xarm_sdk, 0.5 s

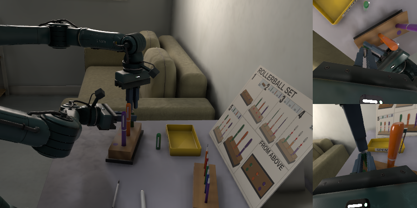R 548 169 81, 96 19 -19, 20 -98 2, 13. L 549 170 123, -1 -1 -100, -90 -44 1, 11. Base. Camera 358 -798 548, 25 89 -39, 97 -25 5
right.set_servo_cartesian([547.8, 169.4, 80.7, 175.2, -78.8, 16.1])
right.set_gripper_position(99)
left.set_servo_cartesian([549.3, 169.5, 123.5, 179.5, -0.1, -64.0])
left.set_gripper_position(83)
base.move(0.0, 0.0, 0.0)

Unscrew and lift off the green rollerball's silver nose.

right.set_servo_cartesian([547.6, 168.7, 80.8, 175.2, -78.8, 15.9])
right.set_gripper_position(3)
left.set_servo_cartesian([550.1, 169.5, 123.5, 179.8, 0.3, -64.0])
left.set_gripper_position(176)
base.move(0.0, 0.1, 0.0)
